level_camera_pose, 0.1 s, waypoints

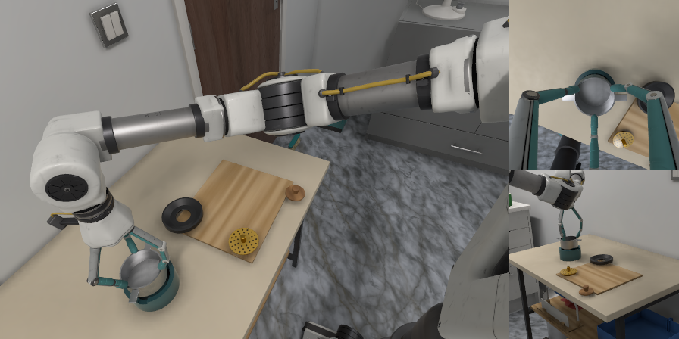R -267 566 278, 0 100 0, 50 0 87, 73, tips 0 -40 199, 38 22 199, -38 23 199. Camera 680, -3 72 69, 100 5 0
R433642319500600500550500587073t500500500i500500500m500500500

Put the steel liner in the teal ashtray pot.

R433648320500600500550500586058t500519496i475486494m525485494
